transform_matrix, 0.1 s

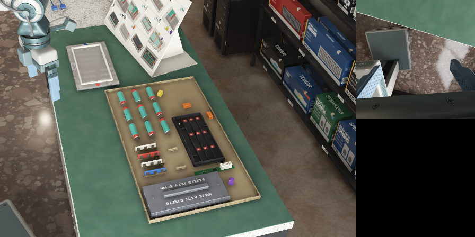R 267 -312 311, 0 0 -100, 0 -100 0, 110. Base. Camera -135 -1320 1105, 49 58 -65, 79 -62 4
matrix: 1.000 0.000 0.002 0.267 0.000 -1.000 0.000 -0.312 0.002 0.000 -1.000 0.311; gripper: 0.110
base: 0.000 0.000 0.000

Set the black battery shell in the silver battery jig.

matrix: 1.000 0.000 0.000 0.268 0.000 -1.000 0.000 -0.312 0.000 0.000 -1.000 0.311
base: 0.018 -0.001 -0.073
